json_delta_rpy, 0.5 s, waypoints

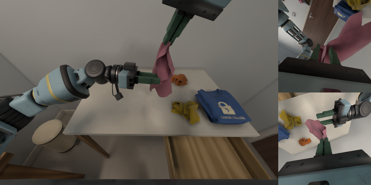R 479 -81 1214, 36 22 -91, 0 97 23, 2. L 463 -61 1093, -12 -99 -4, 96 -10 -26, 30. Base. Head 0 46. Camera 201 0 1294, 70 0 -72, 0 -100 0

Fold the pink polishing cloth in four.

{"right": {"position": {"x": 0.2, "y": 0.0, "z": -0.3}, "grip": 0.04}, "left": {"position": {"x": -0.3, "y": -1.7, "z": -1.0}, "rotation": {"roll": 0.0, "pitch": 0.0, "yaw": 0.1}, "grip": 0.00}, "base": {"forward": 0.1, "left": -0.1, "turn_left": 0.0}, "head": {"pan": -0.1, "tilt": 0.0}}
